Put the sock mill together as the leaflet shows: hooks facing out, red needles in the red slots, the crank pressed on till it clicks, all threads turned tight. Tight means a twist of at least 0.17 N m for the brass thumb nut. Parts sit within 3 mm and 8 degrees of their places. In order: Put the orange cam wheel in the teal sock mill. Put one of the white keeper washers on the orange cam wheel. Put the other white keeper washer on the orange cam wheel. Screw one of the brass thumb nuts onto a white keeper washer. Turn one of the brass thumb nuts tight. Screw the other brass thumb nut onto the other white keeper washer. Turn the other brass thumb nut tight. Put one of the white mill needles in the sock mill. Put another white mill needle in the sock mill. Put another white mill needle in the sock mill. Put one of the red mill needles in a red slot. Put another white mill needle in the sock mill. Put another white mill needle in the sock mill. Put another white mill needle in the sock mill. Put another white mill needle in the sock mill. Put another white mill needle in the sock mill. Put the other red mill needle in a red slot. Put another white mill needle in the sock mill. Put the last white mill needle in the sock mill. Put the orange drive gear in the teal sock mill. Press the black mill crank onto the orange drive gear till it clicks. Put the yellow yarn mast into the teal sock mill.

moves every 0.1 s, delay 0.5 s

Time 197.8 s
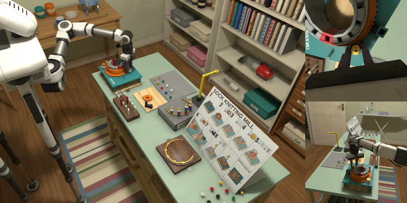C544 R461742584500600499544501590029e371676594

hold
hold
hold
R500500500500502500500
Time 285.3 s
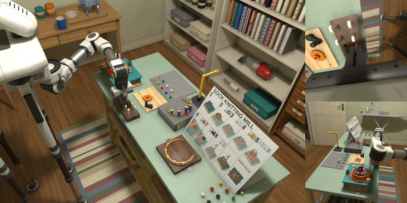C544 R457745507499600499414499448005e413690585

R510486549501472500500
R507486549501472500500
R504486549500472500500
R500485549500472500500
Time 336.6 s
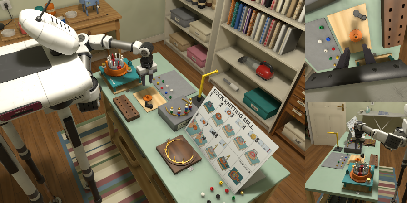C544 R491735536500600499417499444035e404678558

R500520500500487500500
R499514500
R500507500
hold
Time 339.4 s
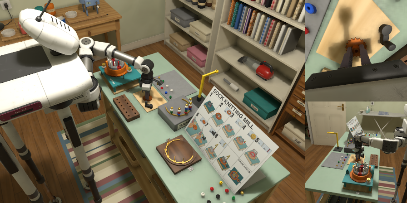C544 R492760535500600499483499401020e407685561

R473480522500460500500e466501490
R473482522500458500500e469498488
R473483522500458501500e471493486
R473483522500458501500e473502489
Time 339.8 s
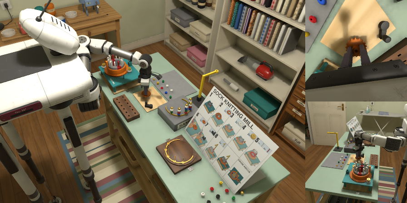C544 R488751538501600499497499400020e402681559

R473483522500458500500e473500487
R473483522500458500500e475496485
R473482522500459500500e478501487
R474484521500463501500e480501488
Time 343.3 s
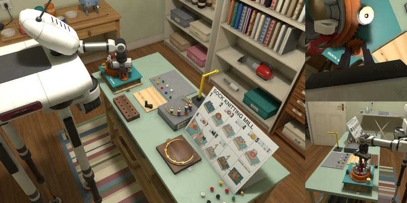C544 R454745566501600499600499505035e366683543

R507471491500514500500
R512476486500525500500
R516486482500536500500
R516494481500544500500
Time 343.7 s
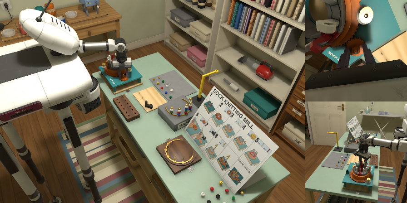C544 R454744566501600499600499505035e366683542

R515499482500548501500
R514501484500548500500
R513502485500548500500
R512503485500549500500
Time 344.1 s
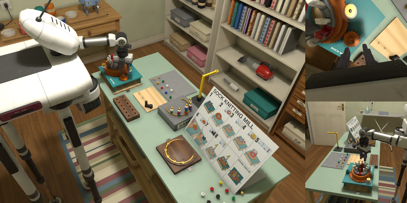C544 R457733561501600499598499478035e368679543

R513503485500549500500
R513504485499549500500e513503508
R513504485499549500500e514500507
R512503485500548500500
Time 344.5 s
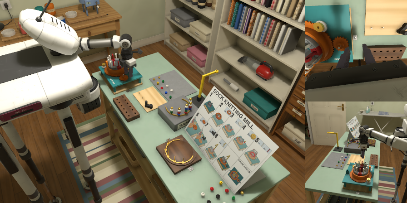C544 R463732554500600499560499420035e374684548

R513504485500548500500e515508509
R513504485500549500500e515496505
R513504484500549500500
R512504484500549500500
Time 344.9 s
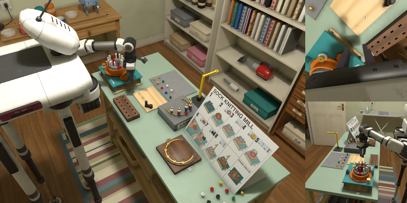C544 R469734548500600499491499400035e379688553

R513504485499549500500e518508508
R513504485499548500500e517495504
R512503485500548500500e517500505
R512503485500549500500e521509507
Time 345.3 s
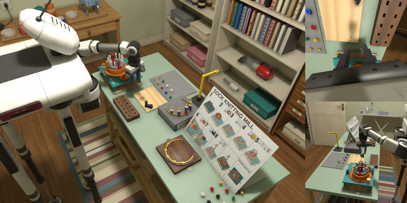C544 R474735541500600500427500432035e386689556

R513504485500549500500e521506506
R513504485499549500500e518495503
R513504485499549500500
R513503485500548500500
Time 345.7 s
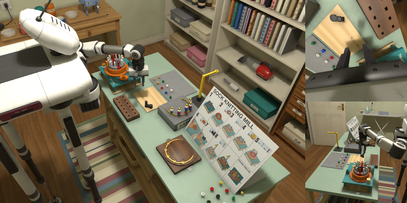C544 R480737535500600499400500497035e393691559

R513504484500548500500
R514505483500548499500
R515507482499546499500
R515511482499538500500
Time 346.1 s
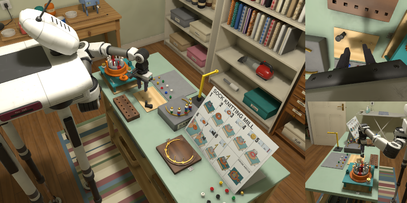C544 R485738528500600499424500565035e402692561

R514517484500527500500
R510519488500516500500
R504516495500507500500
R500511499
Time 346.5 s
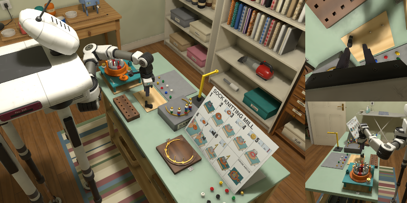C544 R491740521500600499485501599035e412697564

hold
R500501500
hold
hold
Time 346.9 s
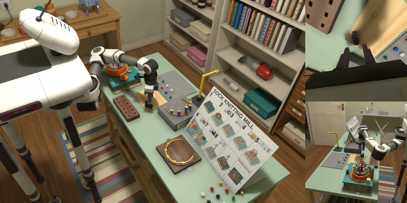C544 R496747515500600499521501598035e422703564

R501505500
R501512500
R500519500
R500522501
R500521501
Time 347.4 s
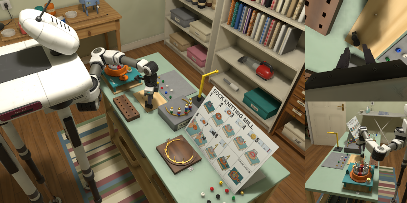C544 R496749515500600499521501598035e422704565

R500518500
R500512500
R500506500
hold
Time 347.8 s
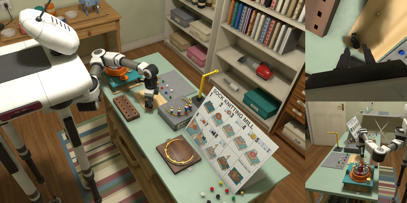C544 R496755515500600499521501598035e422706565

hold
hold
R500500500501500500477
hold
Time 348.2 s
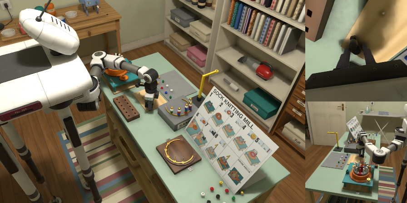C544 R497762515500600498521502598035e421710565

hold
hold
hold
hold
R499494501
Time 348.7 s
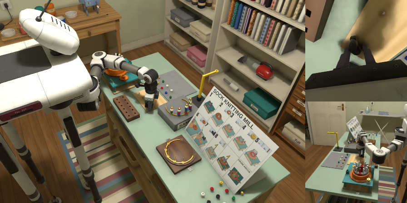C544 R497762515500600499521501598035e421710565

R499484501
R493477508500494500500
R484474518500484500500
R478476526499474500500
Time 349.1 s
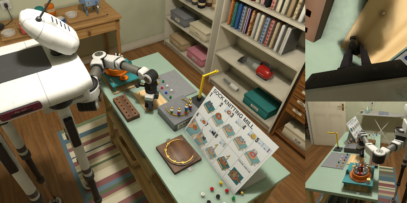C544 R497762515500600499521501598021e421710565

R477481528499465500500
R477485528500460500500
R477487527501459500500
R477487527500459501500
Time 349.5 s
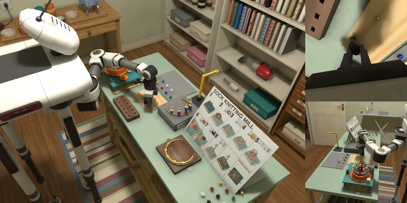C544 R494755518500600499515501599021e420707565

R477487527500459501500
R477487527500459500500
R477487527500458500500
R478487527500458500500
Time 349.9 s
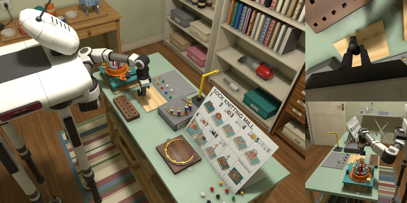C544 R484747530501600499463501593021e403702563

R478487527500459500500
R477487527500459500500
R477487527500459500500
R477487527500462501500
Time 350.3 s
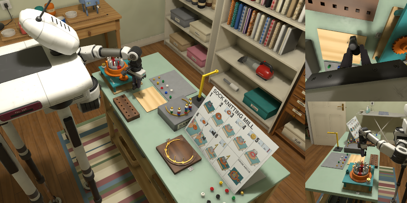C544 R474741541501600499416501554021e388698558

R477488528500467501500
R479495526501475500500
R483505520501486500500
R489512512500494500500
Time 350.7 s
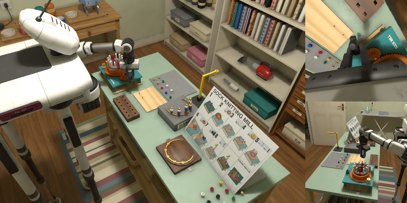C544 R465736553501600499400501494021e377692552

R495513506
R499510501
R500505500
hold
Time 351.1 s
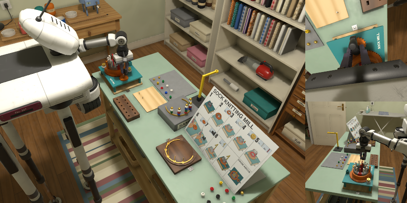C544 R455732564501600499412501452021e369688546

hold
hold
R500501499499499500500
R500502499
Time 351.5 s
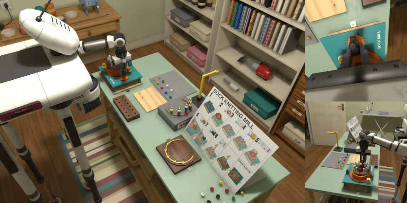C544 R453737566501600499413500450021e366691545

R500504500499499499500
R500506500
R500507500
R500508500
R500509500
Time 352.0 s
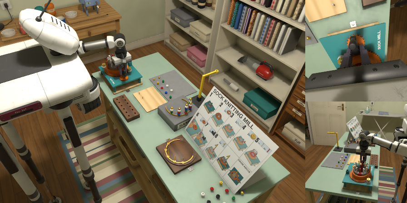C544 R453738566501600498414500449021e366691545

R500508500
R500509500
R500511500
R500512500
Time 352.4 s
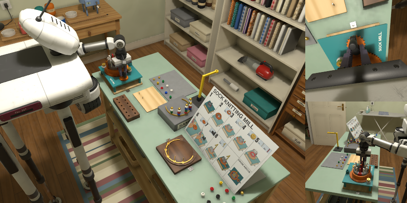C544 R453740566502600498414501449021e366693545

R500513500
hold
hold
hold
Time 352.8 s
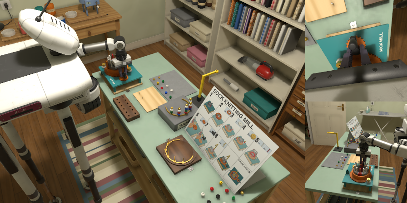C544 R453741566502600498414501449021e366694545

R500506500
R500502500
R500500500
R500498500
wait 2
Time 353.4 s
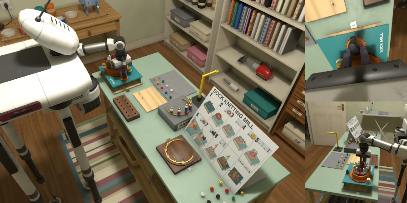C544 R453742566502600498414501449021e366694545

R500498500500500501513
hold
hold
hold
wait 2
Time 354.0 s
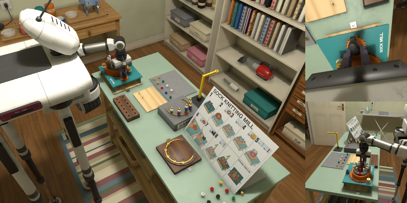C544 R453742566502600498414501449021e366694545

R500494500
R500483500
R507469497500502499500
R519458493500505499500
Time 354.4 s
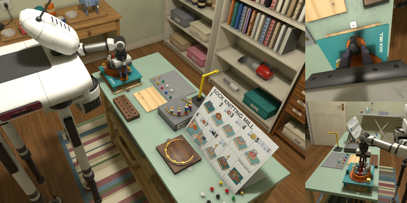C544 R453741566502600498414501449033e366693545

R533458489500510500500
R544467485500515500500
R551477483499519500500
R554484482499522500500
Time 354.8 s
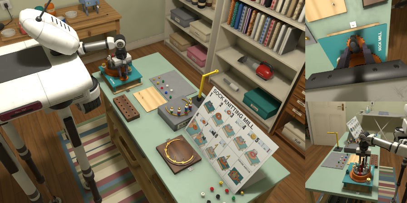C544 R453738566501600498414500449034e366691545

R554488482500524500500
R554491482500524500500
R554492483500524500500
R555492483500524500500
